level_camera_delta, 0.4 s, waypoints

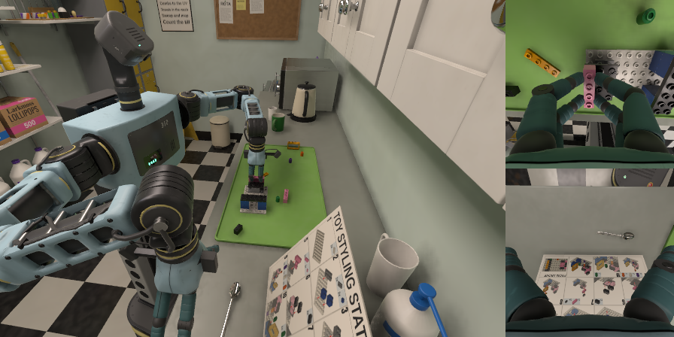R -105 414 223, 0 100 0, 12 0 99, 112, tips 19 -95 113, 19 94 113, -19 94 113, -19 -94 113. L 15 571 800, 0 100 3, -10 3 -99, 9, tips 19 12 130, 19 -13 131, -19 -14 131, -19 12 131. Base. Camera 636, 0 55 83, 100 0 0

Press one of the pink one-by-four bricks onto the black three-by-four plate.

R501500500500500500500i500500500m500500500r500500500 L500498500500500500512t500507500i500493500m500493500r500507500 B500500500
